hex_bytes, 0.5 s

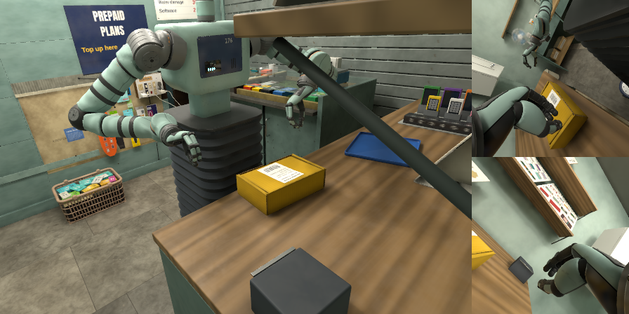R -123 310 649, 41 66 -64, 36 -75 -55, 15, tips 12 26 104, 18 53 106, 4 53 105. L 180 294 843, 13 97 -21, 84 1 55, 8, tips 13 -29 104, 17 -50 105, 4 -50 105. Base. Camera 1311, -3 43 90, 100 6 0

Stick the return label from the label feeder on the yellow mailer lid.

8057FE7F9800800800D09800800800800800800800800800883A5C78C7FE731810E50800800800800800800800800800800800800
